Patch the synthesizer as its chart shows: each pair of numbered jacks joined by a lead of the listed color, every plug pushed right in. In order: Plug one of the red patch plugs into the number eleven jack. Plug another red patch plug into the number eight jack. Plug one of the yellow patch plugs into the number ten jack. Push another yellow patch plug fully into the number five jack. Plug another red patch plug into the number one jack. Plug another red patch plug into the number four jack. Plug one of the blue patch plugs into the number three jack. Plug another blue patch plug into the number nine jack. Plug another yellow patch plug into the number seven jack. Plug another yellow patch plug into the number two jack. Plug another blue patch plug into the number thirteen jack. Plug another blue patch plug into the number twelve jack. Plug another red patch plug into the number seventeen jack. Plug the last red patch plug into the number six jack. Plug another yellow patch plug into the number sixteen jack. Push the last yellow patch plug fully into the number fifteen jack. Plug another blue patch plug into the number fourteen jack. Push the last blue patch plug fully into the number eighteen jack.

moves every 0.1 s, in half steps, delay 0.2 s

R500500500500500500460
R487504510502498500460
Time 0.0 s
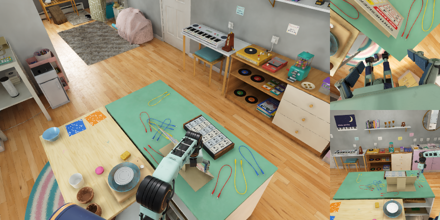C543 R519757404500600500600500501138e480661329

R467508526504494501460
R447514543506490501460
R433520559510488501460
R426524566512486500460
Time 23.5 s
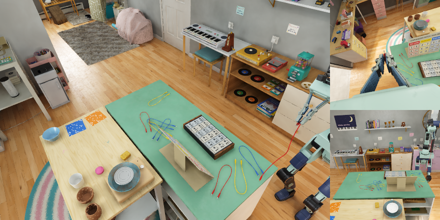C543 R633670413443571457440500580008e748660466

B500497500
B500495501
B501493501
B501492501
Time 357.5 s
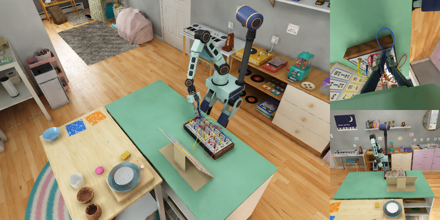C543 R548811568526587457586500551007e555673630

R500522500
R500520500
hold
hold
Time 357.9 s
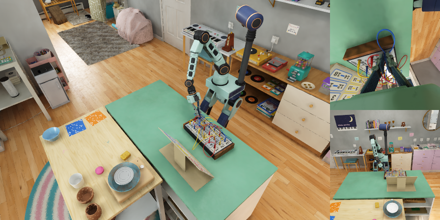C543 R548812568526586456586500551007e553674631

hold
R500510500
R500504500
R500500500
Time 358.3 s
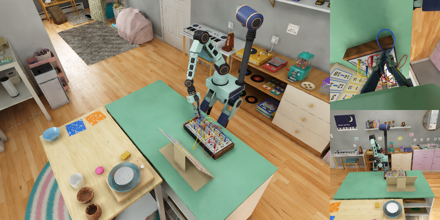C543 R548812568526586456586500551007e553674631

R500498500
R500496500
R500494500
hold
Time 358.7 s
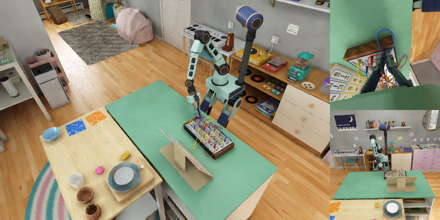C543 R548812568525587458586500551007e555673630

hold
R500502500
R500510500
R500514500
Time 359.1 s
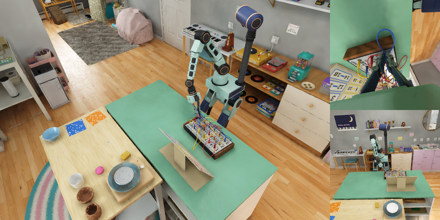C543 R548812568525587458586500551007e555673630

R500516500
hold
hold
R500510500
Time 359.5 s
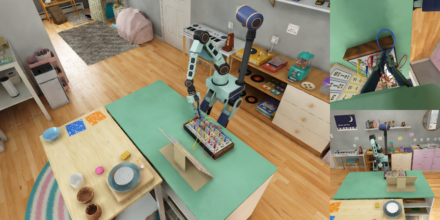C543 R548812568526586456586500551007e553674631

R500504500
R500502500
hold
hold
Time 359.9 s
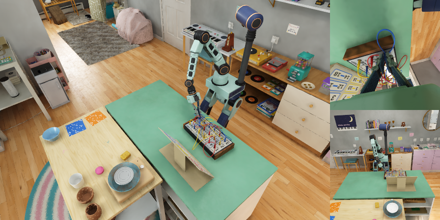C543 R548812568526587457586500551007e554673630

R500500500
R500498500
hold
hold
hold
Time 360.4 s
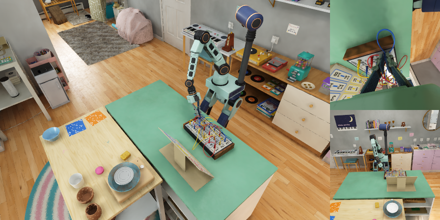C543 R548812568525587458586500551007e555673630

R500496500
hold
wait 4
R500496500500500500511
hold
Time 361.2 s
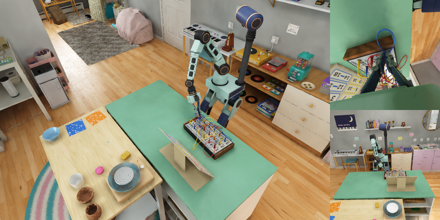C543 R548812568525587458586500551007e555673630

hold
hold
R497486504
R493462511
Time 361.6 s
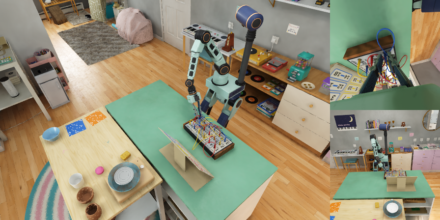C543 R548811567525587458586500551018e556672630

R490444515505492505500
R492442513513480510500
R493444505520474514500
R496450501522472515500
